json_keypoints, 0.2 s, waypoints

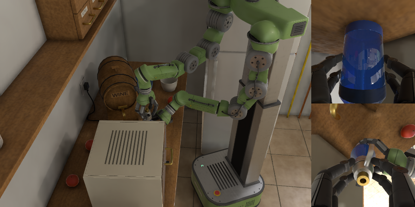R 582 42 213, 0 0 -100, -91 -40 0, 31, tips 18 -23 147, 18 24 147, -18 24 146, -18 -24 146. L 580 41 83, 83 22 -51, -26 97 0, 79, tips 18 48 146, 18 -47 146, -18 -46 147, -18 46 146. Base. Camera 849 1197 1286, -20 -74 -65, -95 30 -4
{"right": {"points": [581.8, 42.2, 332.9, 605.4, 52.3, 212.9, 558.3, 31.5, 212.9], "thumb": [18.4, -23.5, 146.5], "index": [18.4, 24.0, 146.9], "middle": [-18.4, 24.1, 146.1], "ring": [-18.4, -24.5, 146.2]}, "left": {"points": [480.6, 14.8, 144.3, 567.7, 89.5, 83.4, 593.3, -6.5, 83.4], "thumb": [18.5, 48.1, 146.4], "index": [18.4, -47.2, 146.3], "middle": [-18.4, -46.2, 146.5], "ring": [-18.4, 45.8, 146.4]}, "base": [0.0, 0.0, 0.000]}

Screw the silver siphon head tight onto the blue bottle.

{"right": {"points": [581.8, 42.4, 332.8, 607.6, 45.1, 212.8, 555.6, 38.9, 212.9], "thumb": [18.4, -24.5, 146.5], "index": [18.4, 24.5, 146.4], "middle": [-18.4, 20.2, 146.6], "ring": [-18.4, -23.1, 146.7]}, "left": {"points": [479.8, 14.8, 144.0, 568.9, 82.5, 83.5, 590.8, 0.7, 83.5], "thumb": [18.4, 23.9, 143.5], "index": [18.4, -10.3, 139.4], "middle": [-18.4, -9.7, 139.4], "ring": [-18.4, 9.0, 138.5]}, "base": [0.2, 0.0, 0.000]}
